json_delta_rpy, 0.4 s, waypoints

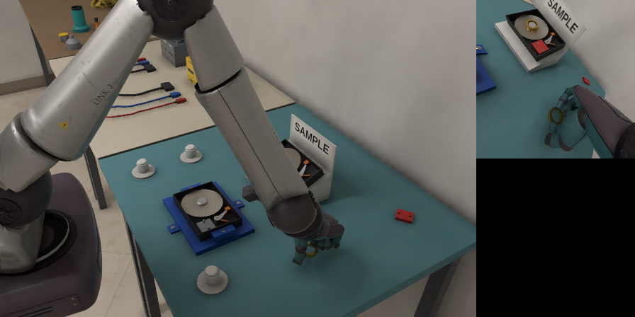R 542 -60 15, 0 -1 -100, 87 49 0, 18, tips 17 23 107, 17 68 108, 6 44 69, -10 40 61, -21 39 56. Base. Camera 187 -552 668, 31 76 -58, 92 -38 -1

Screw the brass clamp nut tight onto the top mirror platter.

{"arm": {"position": {"x": -28.3, "y": 40.4, "z": 43.6}, "rotation": {"roll": 0.3, "pitch": 0.0, "yaw": 29.1}, "grip": 0.02, "thumb": {"thumb_x": 0.4, "thumb_y": 2.8, "thumb_z": -1.1}, "index": {"index_x": 0.7, "index_y": -5.0, "index_z": -1.4}, "middle": {"middle_x": 0.0, "middle_y": 0.0, "middle_z": -3.9}, "ring": {"ring_x": 0.0, "ring_y": 1.0, "ring_z": -3.2}, "little": {"little_x": 0.0, "little_y": 0.8, "little_z": -3.1}}, "base": {"forward": 0.1, "left": 0.0, "turn_left": 0.0}}
